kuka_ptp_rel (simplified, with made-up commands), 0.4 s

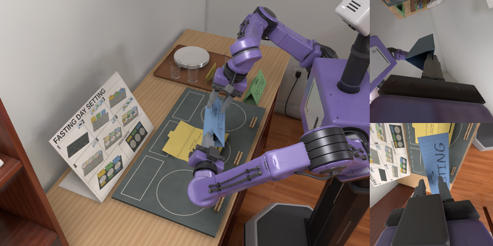R joints 121 6 95 85 62 118 -50, 455 77 359, 32 3 -95, -95 0 -32, 34. L joints 150 31 -3 106 89 -99 -135, 475 167 303, 1 -100 -3, 87 -1 49, 0. Torso joints 716. Base. Camera 464 930 1094, 8 -72 -69, -99 -11 0

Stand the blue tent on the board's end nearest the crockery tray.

R: PTP_REL {A1 -0.76, A2 0.22, A3 -0.28, A4 0.71, A5 -0.32, A6 -0.72, A7 0.75}
L: PTP_REL {A1 0.12, A2 0.02, A3 -0.07, A4 0.12, A5 -0.03, A6 0.01, A7 -0.05}
